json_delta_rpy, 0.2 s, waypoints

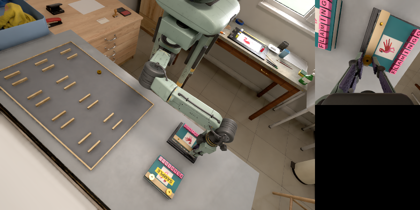R 571 451 858, 0 -1 -100, -95 -31 0, 24. Base. Camera 990 278 1554, -58 -14 -80, -56 79 26

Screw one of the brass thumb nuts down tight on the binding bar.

{"arm": {"position": {"x": -0.3, "y": -0.5, "z": 0.1}, "rotation": {"roll": 0.0, "pitch": 0.0, "yaw": 7.3}, "grip": 0.28}, "base": {"forward": 0.1, "left": 0.1, "turn_left": 0.0}}
